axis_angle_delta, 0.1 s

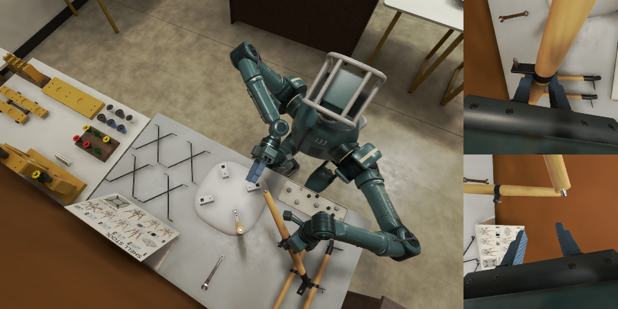R 450 34 1147, 90 39 -20, -1 46 89, 50. L 470 279 1057, 36 -7 -93, -93 -7 -35, 27. Base. Camera 631 250 2003, -19 -36 -91, -81 58 -6

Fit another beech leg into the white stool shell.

right position: 1.8 1.1 0.1; rotation: -0.46 -0.85 0.24 1.6
left position: 0.6 -1.9 3.1; rotation: 0.13 -0.52 -0.84 16.0; gripper: 0.1
